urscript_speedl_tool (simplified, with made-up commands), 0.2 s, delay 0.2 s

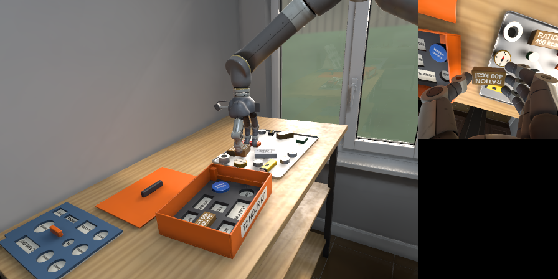R 90 375 917, -3 100 -8, 40 9 91, 72, tips 0 -48 176, 30 43 177, 0 47 178, -30 43 178. Base. Camera 484, -3 35 94, 100 9 0

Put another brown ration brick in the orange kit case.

speedl(in_tool([0.039, -0.236, 0.000, 0.08, 0.01, 0.09]), a=5)
rq_move(160)
set_thumb([0.000, 0.000, 0.000])
set_index([0.000, 0.000, 0.000])
set_middle([0.000, 0.000, 0.000])
set_ring([0.000, 0.000, 0.000])
set_base([0.000, 0.000, 0.00])
